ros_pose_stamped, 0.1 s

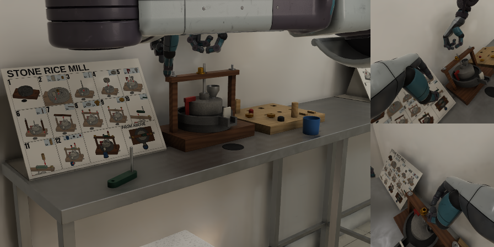R 741 -5 277, -11 26 -96, 87 48 3, 0, tips 24 45 133, 28 69 135, 9 54 93. L 615 244 277, 35 -25 -90, -84 35 -42, 26, tips 22 -26 153, 22 -91 155, 9 -54 93. Base. Camera -373 957 419, 76 -60 -25, -62 -78 0
right_pose: {position: {x: 0.7409, y: -0.0051, z: 0.2774}, orientation: {x: -0.501, y: -0.853, z: -0.086, w: 0.115}}
right_gripper: {position: 0.0000}
right_thumb: {thumb_x: 0.0245, thumb_y: 0.0451, thumb_z: 0.1334}
right_index: {index_x: 0.0277, index_y: 0.0689, index_z: 0.1355}
right_middle: {middle_x: 0.0086, middle_y: 0.0539, middle_z: 0.0927}
left_pose: {position: {x: 0.6150, y: 0.2444, z: 0.2770}, orientation: {x: -0.533, y: 0.817, z: -0.204, w: 0.078}}
left_gripper: {position: 0.0264}
left_thumb: {thumb_x: 0.0215, thumb_y: -0.0258, thumb_z: 0.1530}
left_index: {index_x: 0.0218, index_y: -0.0907, index_z: 0.1547}
left_middle: {middle_x: 0.0089, middle_y: -0.0544, middle_z: 0.0928}
base: {forward: 0.0000, left: 0.0000, turn_left: 0.000}

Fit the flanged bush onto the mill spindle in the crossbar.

right_pose: {position: {x: 0.7410, y: -0.0054, z: 0.2771}, orientation: {x: -0.501, y: -0.853, z: -0.086, w: 0.115}}
right_thumb: {thumb_x: 0.0245, thumb_y: 0.0461, thumb_z: 0.1334}
right_index: {index_x: 0.0277, index_y: 0.0679, index_z: 0.1355}
right_middle: {middle_x: 0.0086, middle_y: 0.0540, middle_z: 0.0929}
left_pose: {position: {x: 0.6150, y: 0.2441, z: 0.2771}, orientation: {x: -0.533, y: 0.818, z: -0.204, w: 0.078}}
left_gripper: {position: 0.0261}
left_thumb: {thumb_x: 0.0215, thumb_y: -0.0248, thumb_z: 0.1530}
left_index: {index_x: 0.0217, index_y: -0.0904, index_z: 0.1547}
left_middle: {middle_x: 0.0089, middle_y: -0.0545, middle_z: 0.0930}
base: {forward: -0.0001, left: -0.0001, turn_left: 0.000}
